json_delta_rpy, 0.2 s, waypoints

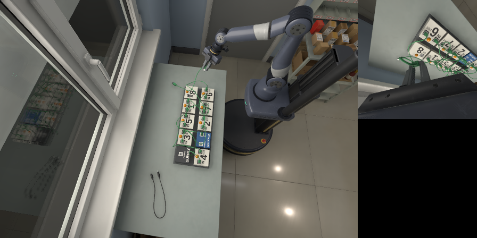R 495 -26 1016, 27 22 -94, -74 67 -5, 15. Base. Camera 565 715 1935, 5 -38 -93, -99 -13 -1

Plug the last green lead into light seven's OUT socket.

{"arm": {"position": {"x": 4.0, "y": -19.1, "z": 4.0}, "rotation": {"roll": 8.8, "pitch": -7.0, "yaw": -9.5}, "grip": 0.00}}
